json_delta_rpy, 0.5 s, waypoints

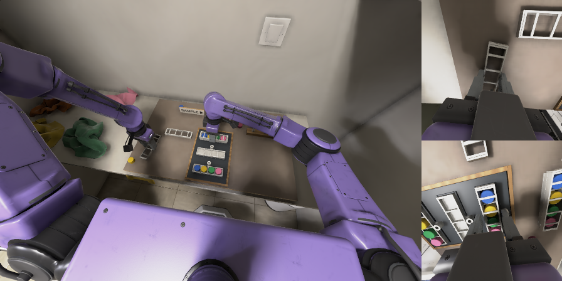R 488 53 55, 0 0 -100, 100 -5 0, 44. L 396 347 42, 0 0 -100, -17 -98 0, 35. Base. Head 9 59. Camera 117 10 629, 51 8 -86, 15 -99 0

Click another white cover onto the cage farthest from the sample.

{"right": {"position": {"x": 11.0, "y": -29.4, "z": 41.7}, "rotation": {"roll": 0.0, "pitch": 0.0, "yaw": -13.2}}, "left": {"position": {"x": -6.4, "y": -33.6, "z": 37.8}, "rotation": {"roll": -0.1, "pitch": 0.0, "yaw": -9.3}, "grip": 0.31}, "head": {"pan": 0.0, "tilt": -0.1}}
